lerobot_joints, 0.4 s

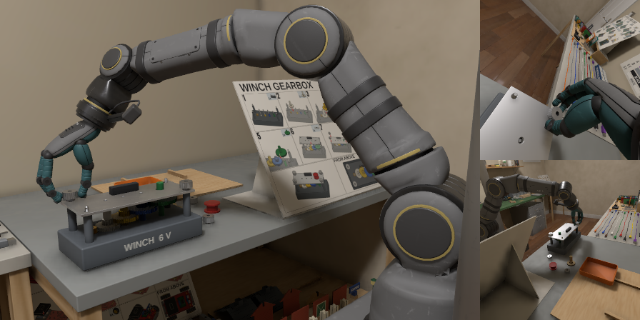R joints -15 29 10 73 26 57 -61, 515 269 100, 0 -3 -100, 29 96 -3, 23, tips 12 22 104, 20 58 105, 5 56 105. Torso joints 388. Base. Camera -160 508 290, 73 -65 -20, -67 -75 -1
{"j1.pos": -14.6, "j2.pos": 29.4, "j3.pos": 9.5, "j4.pos": 72.5, "j5.pos": 26.4, "j6.pos": 57.4, "j7.pos": -61.5, "grip.pos": 28, "thumb_x.pos": 12.4, "thumb_y.pos": 21.8, "thumb_z.pos": 104.5, "index_x.pos": 20.0, "index_y.pos": 58.5, "index_z.pos": 105.5, "middle_x.pos": 5.5, "middle_y.pos": 55.9, "middle_z.pos": 105.0, "t1.pos": 387.6, "forward.pos": 0.0, "left.pos": 0.0, "turn_left.pos": 0.0}

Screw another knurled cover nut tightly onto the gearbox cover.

{"j1.pos": -10.9, "j2.pos": 41.2, "j3.pos": 14.8, "j4.pos": 55.0, "j5.pos": 26.8, "j6.pos": 76.0, "j7.pos": -79.7, "grip.pos": 16, "thumb_x.pos": 13.5, "thumb_y.pos": 29.9, "thumb_z.pos": 103.3, "index_x.pos": 19.5, "index_y.pos": 54.1, "index_z.pos": 105.1, "middle_x.pos": 5.5, "middle_y.pos": 52.9, "middle_z.pos": 104.5, "t1.pos": 387.6, "forward.pos": -0.1, "left.pos": 0.0, "turn_left.pos": 0.0}
